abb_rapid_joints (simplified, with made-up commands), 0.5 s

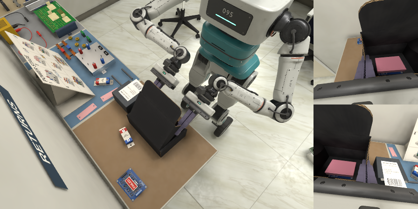R joints 70 24 -90 113 11 -91 92, 570 -61 111, 85 -4 -52, -6 -100 -1, 2. L joints 34 31 -47 120 1 -80 55, 579 144 111, 85 -2 -52, -1 -100 2, 2. Torso joints 380. Base. Camera 835 330 888, -32 -38 -87, -72 69 -4
T_ROB_R: MoveAbsJ [70.2,24.0,-90.1,112.5,11.4,-91.0,91.9], v10, fine, tool0;
T_ROB_R: g_MoveTo 2.2;
T_ROB_L: MoveAbsJ [33.6,30.5,-47.2,119.9,0.7,-80.3,55.1], v10, fine, tool0;
T_ROB_L: g_MoveTo 2.2;
Set_torso [379.7];
Set_base [0.0,0.0,0.0];

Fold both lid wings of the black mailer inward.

T_ROB_R: MoveAbsJ [69.5,24.9,-91.9,113.4,7.8,-89.9,92.2], v20, fine, tool0;
T_ROB_R: g_MoveTo 0.0;
T_ROB_L: MoveAbsJ [31.8,31.1,-48.1,120.2,-3.1,-78.0,56.4], v20, fine, tool0;
T_ROB_L: g_MoveTo 26.2;
Set_base [0.1,0.0,0.0];
